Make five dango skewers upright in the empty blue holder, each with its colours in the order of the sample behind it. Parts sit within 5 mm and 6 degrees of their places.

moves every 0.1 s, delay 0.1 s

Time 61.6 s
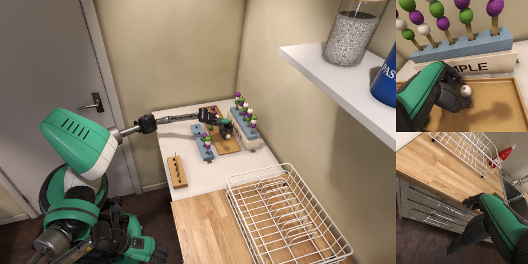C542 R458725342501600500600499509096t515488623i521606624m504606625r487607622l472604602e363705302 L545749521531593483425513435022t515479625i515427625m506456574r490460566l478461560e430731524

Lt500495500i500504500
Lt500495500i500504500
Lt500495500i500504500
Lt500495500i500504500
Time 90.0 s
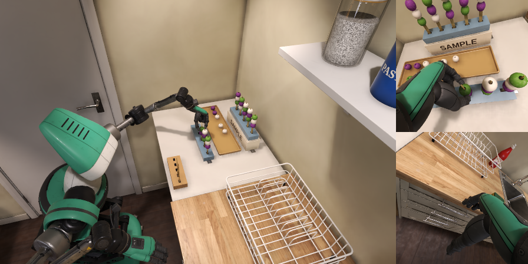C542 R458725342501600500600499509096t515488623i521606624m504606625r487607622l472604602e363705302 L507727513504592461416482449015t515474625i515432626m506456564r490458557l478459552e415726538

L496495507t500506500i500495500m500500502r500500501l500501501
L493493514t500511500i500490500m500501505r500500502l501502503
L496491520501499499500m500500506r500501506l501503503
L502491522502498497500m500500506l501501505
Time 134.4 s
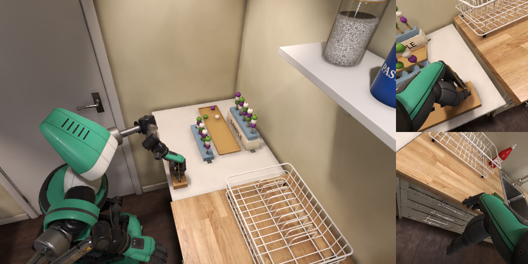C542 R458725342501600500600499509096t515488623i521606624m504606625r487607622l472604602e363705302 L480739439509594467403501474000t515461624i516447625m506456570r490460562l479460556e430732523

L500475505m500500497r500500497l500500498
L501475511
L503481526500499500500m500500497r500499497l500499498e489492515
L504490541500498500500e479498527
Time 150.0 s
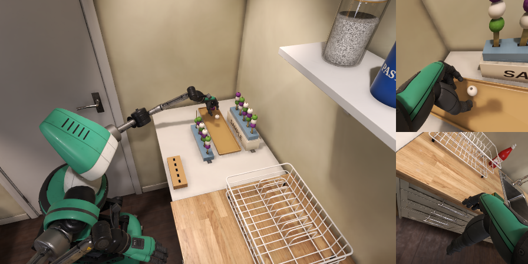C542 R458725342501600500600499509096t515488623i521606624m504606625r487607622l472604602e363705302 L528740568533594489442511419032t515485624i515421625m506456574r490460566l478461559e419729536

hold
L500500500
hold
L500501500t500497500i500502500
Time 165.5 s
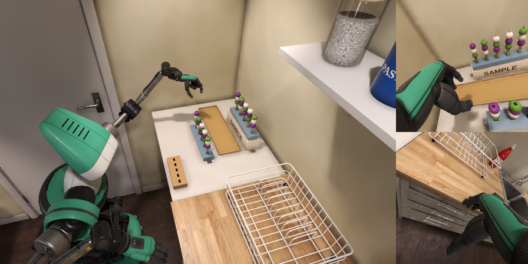C542 R458725342501600500600499509096t515488623i521606624m504606625r487607622l472604602e363705302 L499698554534592481416521450031t515485624i515421626m506456574r490460566l479461560e404721545

done
